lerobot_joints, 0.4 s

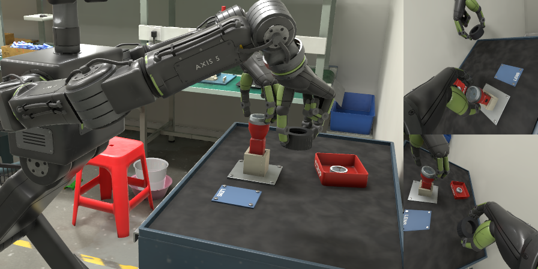R joints 105 25 -74 44 105 -86 -36, 626 -170 181, 1 -1 -100, 50 87 -1, 49, tips 15 15 124, 24 78 126, 6 79 125, -10 43 56, -22 42 51. L joints 112 30 -87 100 84 -72 46, 506 29 146, 3 -1 -100, -88 47 -4, 53, tips 15 -13 124, 24 -80 125, 6 -82 125, -10 -40 61, -22 -39 56. Torso joints 375. Base. Camera 747 -983 458, -33 88 -33, 93 36 3
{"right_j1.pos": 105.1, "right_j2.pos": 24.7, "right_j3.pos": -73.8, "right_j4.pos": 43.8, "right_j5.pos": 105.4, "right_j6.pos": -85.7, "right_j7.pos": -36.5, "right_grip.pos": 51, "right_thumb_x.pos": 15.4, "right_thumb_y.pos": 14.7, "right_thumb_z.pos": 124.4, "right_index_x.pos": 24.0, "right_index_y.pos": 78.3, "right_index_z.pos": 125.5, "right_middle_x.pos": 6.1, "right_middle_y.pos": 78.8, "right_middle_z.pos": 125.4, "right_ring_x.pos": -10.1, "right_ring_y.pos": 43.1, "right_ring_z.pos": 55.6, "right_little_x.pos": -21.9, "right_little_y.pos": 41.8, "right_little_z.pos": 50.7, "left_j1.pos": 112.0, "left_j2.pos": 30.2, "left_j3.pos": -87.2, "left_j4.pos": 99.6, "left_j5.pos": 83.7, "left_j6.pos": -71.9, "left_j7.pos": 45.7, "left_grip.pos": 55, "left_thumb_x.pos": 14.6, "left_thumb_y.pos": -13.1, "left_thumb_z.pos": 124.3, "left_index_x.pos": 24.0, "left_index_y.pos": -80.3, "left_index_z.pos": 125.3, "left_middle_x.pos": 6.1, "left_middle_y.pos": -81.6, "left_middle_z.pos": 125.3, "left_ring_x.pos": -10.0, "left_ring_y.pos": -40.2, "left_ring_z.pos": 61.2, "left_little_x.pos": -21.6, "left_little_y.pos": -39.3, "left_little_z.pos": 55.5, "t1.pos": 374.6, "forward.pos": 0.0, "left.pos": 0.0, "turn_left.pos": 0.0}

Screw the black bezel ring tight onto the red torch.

{"right_j1.pos": 104.5, "right_j2.pos": 23.4, "right_j3.pos": -72.1, "right_j4.pos": 46.2, "right_j5.pos": 106.9, "right_j6.pos": -87.6, "right_j7.pos": -38.7, "right_grip.pos": 35, "right_thumb_x.pos": 16.8, "right_thumb_y.pos": 32.7, "right_thumb_z.pos": 121.4, "right_index_x.pos": 22.6, "right_index_y.pos": 69.0, "right_index_z.pos": 124.4, "right_middle_x.pos": 6.3, "right_middle_y.pos": 70.2, "right_middle_z.pos": 123.8, "right_ring_x.pos": -10.4, "right_ring_y.pos": 42.6, "right_ring_z.pos": 55.7, "right_little_x.pos": -21.3, "right_little_y.pos": 41.4, "right_little_z.pos": 51.1, "left_j1.pos": 112.7, "left_j2.pos": 29.9, "left_j3.pos": -86.5, "left_j4.pos": 98.7, "left_j5.pos": 84.7, "left_j6.pos": -72.7, "left_j7.pos": 44.9, "left_grip.pos": 55, "left_thumb_x.pos": 14.3, "left_thumb_y.pos": -12.7, "left_thumb_z.pos": 124.3, "left_index_x.pos": 24.0, "left_index_y.pos": -80.8, "left_index_z.pos": 125.1, "left_middle_x.pos": 6.1, "left_middle_y.pos": -80.1, "left_middle_z.pos": 125.2, "left_ring_x.pos": -10.0, "left_ring_y.pos": -40.2, "left_ring_z.pos": 64.4, "left_little_x.pos": -20.7, "left_little_y.pos": -38.9, "left_little_z.pos": 58.6, "t1.pos": 374.6, "forward.pos": 0.0, "left.pos": 0.0, "turn_left.pos": 0.0}
